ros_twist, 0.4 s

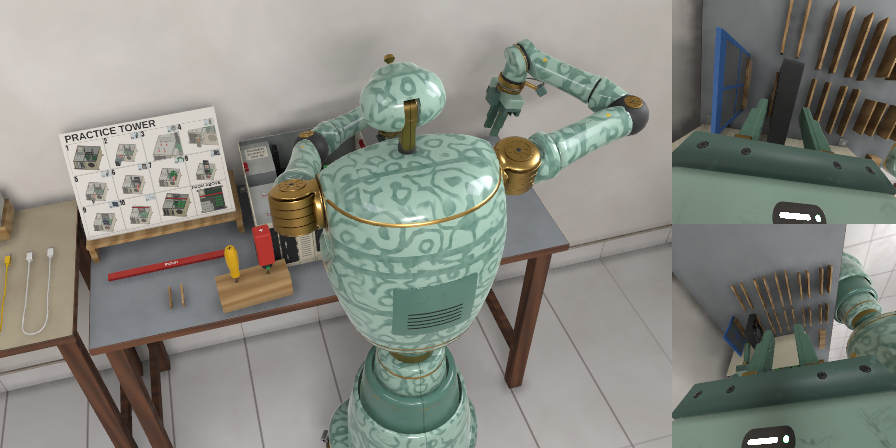R 376 -328 1081, 0 27 -96, -100 -2 -1, 28. L 519 -124 902, 0 -25 -97, -100 -1 1, 45. Base. Camera -1016 329 2238, 70 -11 -70, -21 -98 -6

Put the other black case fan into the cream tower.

right_twist: {linear: {x: 0.000, y: 0.000, z: 0.000}, angular: {x: 0.00, y: 0.00, z: 0.00}}
right_gripper: {position: 0.028}
left_twist: {linear: {x: 0.000, y: -0.001, z: -0.001}, angular: {x: 0.01, y: 0.00, z: 0.00}}
left_gripper: {position: 0.000}
cmd_vel: {linear: {x: 0.000, y: 0.000}, angular: {z: 0.000}}
